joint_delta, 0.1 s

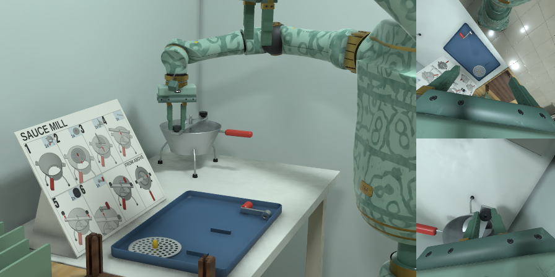R joints 102 67 -109 66 -111 96 -117, 482 -558 159, 0 0 -100, 100 -7 0, 25. L joints 138 1 -100 68 -89 122 -155, 410 -35 472, 0 0 -100, 0 100 0, 110. Torso joints 386. Base. Camera 841 1307 612, -23 -94 -25, -97 23 1

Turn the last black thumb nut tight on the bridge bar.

R484501524497488507767475 L500499500499500500499500 B500500500
